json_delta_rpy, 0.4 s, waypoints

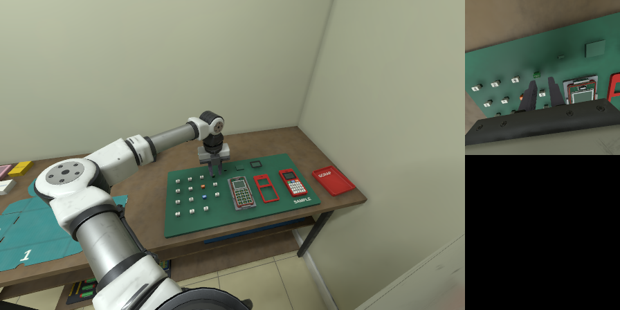R 724 -165 54, -1 0 -100, -18 -98 0, 23. Base. Camera 248 -33 568, 69 -30 -66, -40 -92 0

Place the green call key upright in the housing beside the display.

{"arm": {"position": {"x": 9.0, "y": 8.0, "z": -9.1}}}
